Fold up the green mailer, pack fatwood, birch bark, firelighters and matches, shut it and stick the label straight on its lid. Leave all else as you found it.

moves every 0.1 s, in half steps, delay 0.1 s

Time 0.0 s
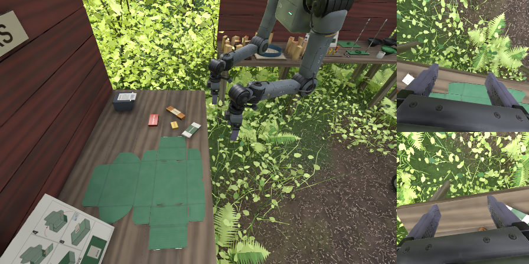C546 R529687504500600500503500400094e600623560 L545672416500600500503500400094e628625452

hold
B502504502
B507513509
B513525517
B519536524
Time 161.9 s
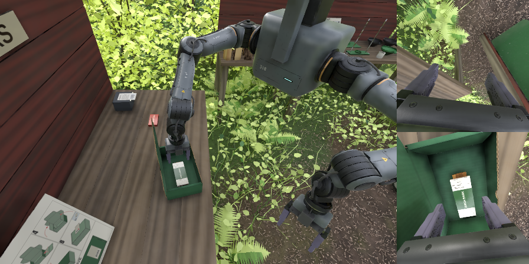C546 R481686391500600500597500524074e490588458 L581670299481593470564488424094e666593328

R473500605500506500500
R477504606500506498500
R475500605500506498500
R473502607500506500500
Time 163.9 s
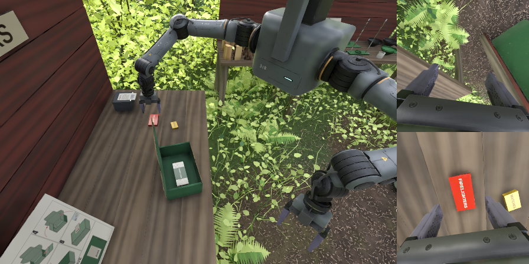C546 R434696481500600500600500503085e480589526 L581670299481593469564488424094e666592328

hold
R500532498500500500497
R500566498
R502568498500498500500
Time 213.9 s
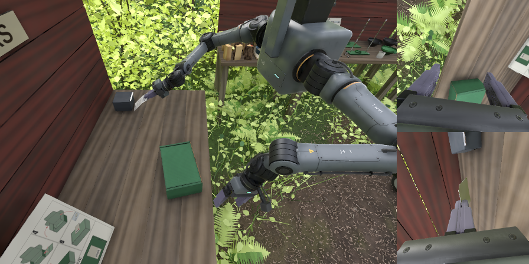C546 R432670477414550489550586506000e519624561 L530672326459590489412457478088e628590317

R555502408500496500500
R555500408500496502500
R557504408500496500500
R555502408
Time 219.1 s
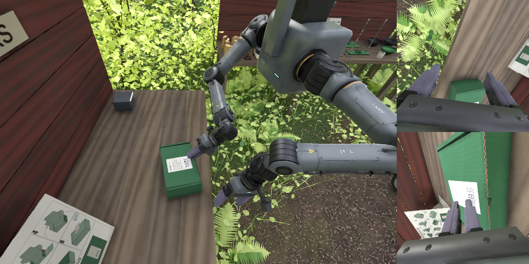C546 R490686387426565482563576516013e527641486 L530672326459590489412457478088e628590317

R410520478504500485500
R430524483504500488500
R456524487501500492500
R481522493
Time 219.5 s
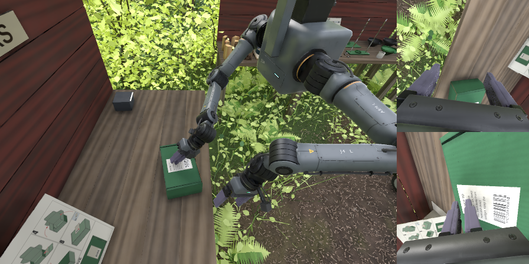C546 R473691383435574484572567518013e530639478 L530672326459590489412457478088e628590317

R496514497
R500504502
R504496503
R529492509
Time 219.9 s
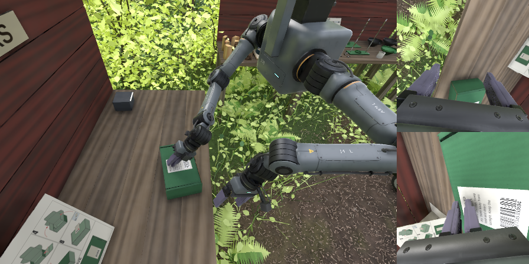C546 R471692382435574484572567518013e530638478 L530672326459590489412457478088e628590317

R553490512
R543502511
R521516505
R506516501
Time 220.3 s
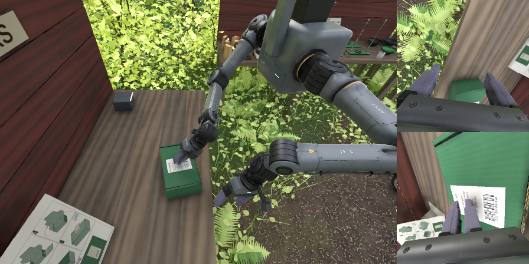C546 R480692385435574484572567518013e531642482 L530672326459590489412457478088e628590317

hold
R502498500
R508488501
R535488508
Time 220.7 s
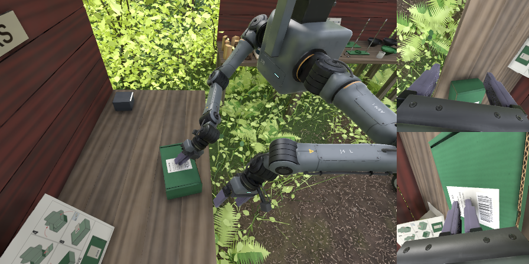C546 R480691385435574484572567518013e531642483 L530672326459590489412457478088e628590317

R556496515
R543512513
R514522504
R498514500
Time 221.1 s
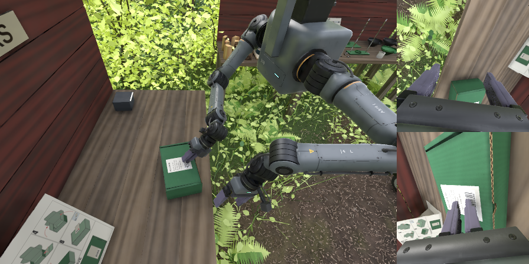C546 R489692387435574484572567518013e532645486 L530672327459590489412457478088e628590317

hold
hold
R510474504500500500505
R520442511500500500523
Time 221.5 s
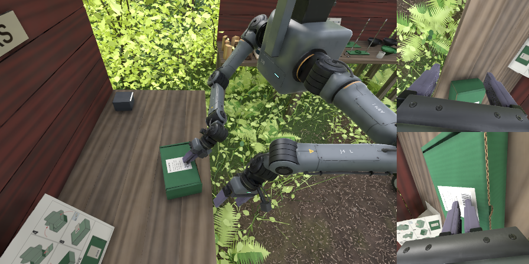C546 R489692387435574484572567518013e531645486 L530672326459590489412457478088e628590317

R521434522
R515446531500500500540
R510452536500500500540
R510454536500500500540
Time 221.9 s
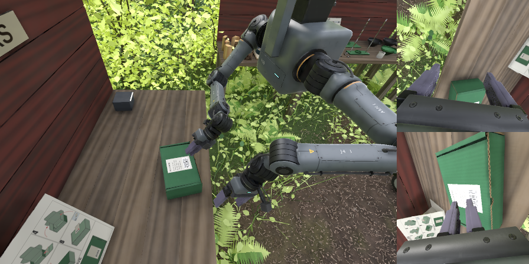C546 R494678392435574484572567518031e530647492 L530672326459590489412457478088e628590317

R510454536500500500536
R510454536500500500540
R510454536500500500527
R511458534
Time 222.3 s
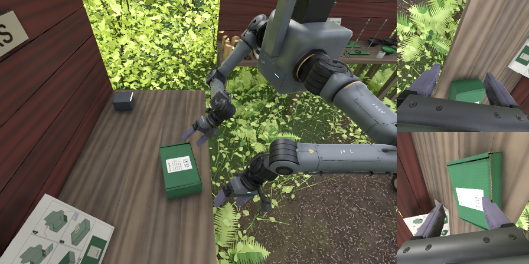C546 R496668401435574483572567518089e530649498 L530672326459590489412457478088e628590317

R507474519
hold
hold
hold
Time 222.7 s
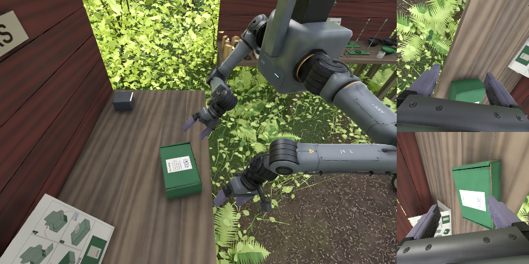C546 R497663404435574483572567518094e530650500 L530672326459590489412457478088e628590317

hold
hold
R500500500
hold
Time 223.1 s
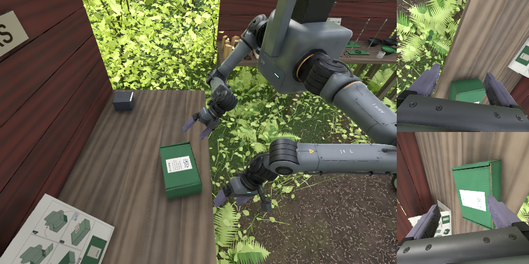C546 R497663404435574484572567518094e530650500 L530672326459590489412457478088e628590317

hold
hold
hold
hold
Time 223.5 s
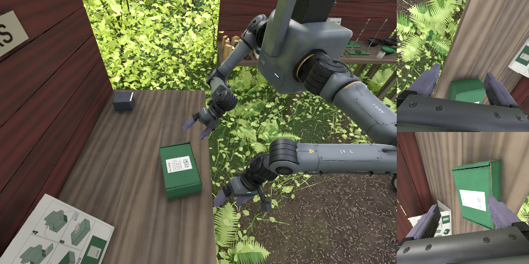C546 R497663404435574483572567518094e530650500 L530672326459590489412457478088e628590317

done
